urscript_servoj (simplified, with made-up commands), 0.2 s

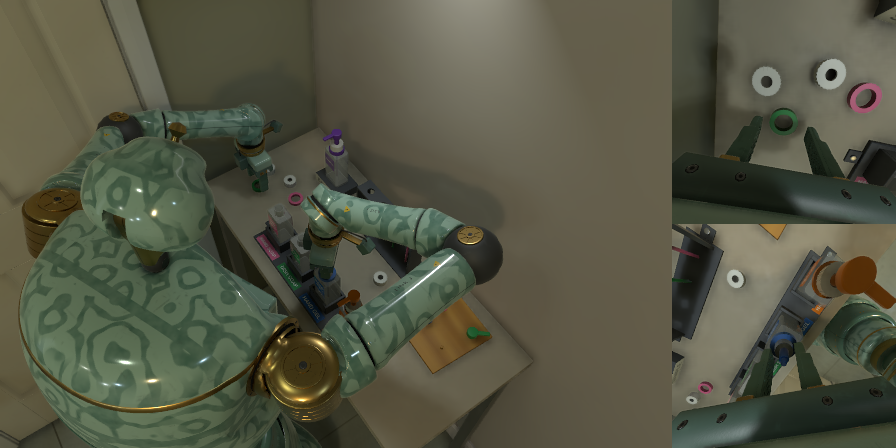R joints 100 26 -109 120 -121 86 -42, 356 -77 975, 0 1 -100, -93 -36 -1, 28. L joints 74 35 -90 69 103 -86 37, 544 261 854, 0 0 -100, -40 -92 0, 55. Torso joints 375. Base. Camera -161 -427 2025, 48 31 -82, 53 -85 -1
right: servoj([1.7443, 0.4582, -1.9062, 2.0980, -2.1043, 1.5068, -0.7393])
right: rq_move(191)
left: servoj([1.2856, 0.6133, -1.5659, 1.2017, 1.7942, -1.5010, 0.6428])
left: rq_move(127)
set_torso([0.375])
set_base([0.000, 0.000, 0.0000])

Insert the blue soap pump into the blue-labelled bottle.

right: servoj([1.7446, 0.4585, -1.9060, 2.0991, -2.1050, 1.5068, -0.7380])
left: servoj([1.2534, 0.5917, -1.5627, 1.1572, 1.7649, -1.4624, 0.6106])
set_base([0.000, 0.000, 0.0003])
